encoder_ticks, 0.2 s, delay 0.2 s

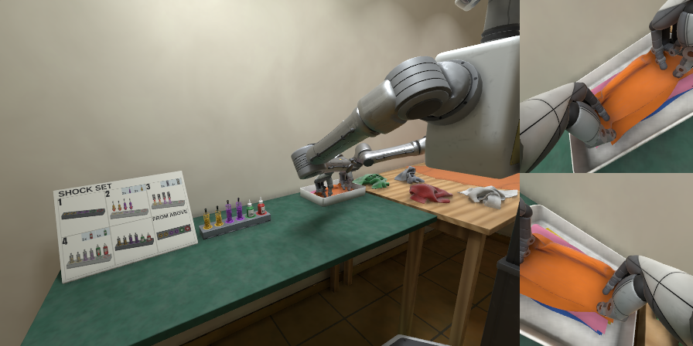R joints 45 42 -63 87 38 -58 61, 700 -208 31, -16 9 -98, 99 0 -16, 8, tips 16 33 134, 17 68 136, 7 47 80, -11 43 71. L joints 55 19 -74 80 34 -69 80, 665 -36 32, -21 -9 -97, -98 0 21, 9, tips 16 -33 135, 16 -70 136, 7 -48 80, -11 -43 71. Torso joints 793. Base. Camera -242 777 482, 88 -41 -25, -44 -90 -6
2557,2525,1329,3038,2481,1394,2747,8,16,33,134,17,68,136,7,47,80,-11,43,71,2677,2260,1207,2954,2440,1264,2957,9,16,-33,135,16,-70,136,7,-48,80,-11,-43,71,793,0,0,2048

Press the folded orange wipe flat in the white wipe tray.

2561,2523,1329,3024,2489,1401,2737,8,16,33,134,17,68,136,7,47,79,-11,44,71,2684,2252,1199,2951,2456,1260,2962,10,16,-34,135,15,-71,137,7,-47,80,-11,-43,70,794,0,0,2048
